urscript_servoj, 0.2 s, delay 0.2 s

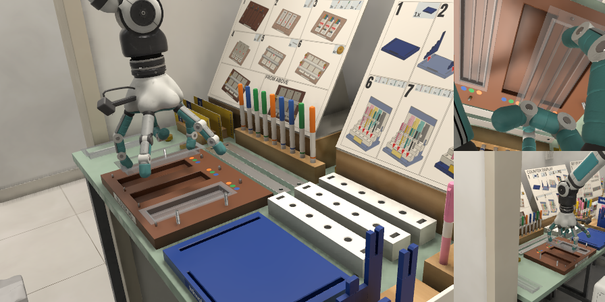R joints 13 12 125 -5 43 -63, 466 -111 81, 0 -6 -100, 59 80 -5, 121, tips 0 -119 127, 62 -21 147, -13 -17 94, -40 53 147, -111 -36 129. Torso joints 571. Base. Camera 205 -822 392, 45 81 -39, 85 -52 -9
servoj([0.2323, 0.2015, 2.1731, -0.0875, 0.7573, -1.1067])
rq_move(59)
set_thumb([0.000, -0.119, 0.127])
set_index([0.062, -0.021, 0.147])
set_middle([-0.013, -0.017, 0.094])
set_ring([-0.040, 0.053, 0.147])
set_little([-0.111, -0.036, 0.129])
set_torso([0.571])
set_base([0.000, 0.000, 0.0000])

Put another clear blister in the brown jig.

servoj([0.2999, 0.2849, 2.1591, -0.1067, 0.6818, -1.1549])
rq_move(41)
set_index([0.078, -0.030, 0.144])
set_ring([-0.053, 0.065, 0.144])
set_little([-0.112, -0.036, 0.129])
set_base([0.000, 0.000, -0.0001])
